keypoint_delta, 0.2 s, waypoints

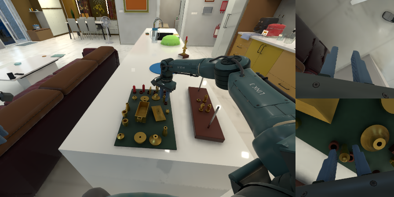R 101 441 573, 0 100 0, -73 0 68, 30. L -522 365 243, -1 100 -1, 59 0 -80, 27. Base. Head -22 38. Camera 486, 0 62 79, 100 0 0

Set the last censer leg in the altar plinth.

R500500500479500520522500480 L500500500500500500500500500 B500500500
